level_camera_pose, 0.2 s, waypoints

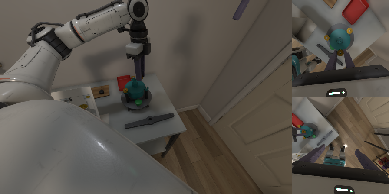R 237 28 206, 0 100 0, 82 0 -57, 128. L -27 298 410, 0 100 0, 39 0 92, 27. Base. Head 35 48. Camera 1363, 0 74 67, 100 0 0
R559507302500600500582500443128 L493575353500600500539500592027 B500500500 E500500

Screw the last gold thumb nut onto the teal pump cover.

R559507301 L499582353500600501530499596014
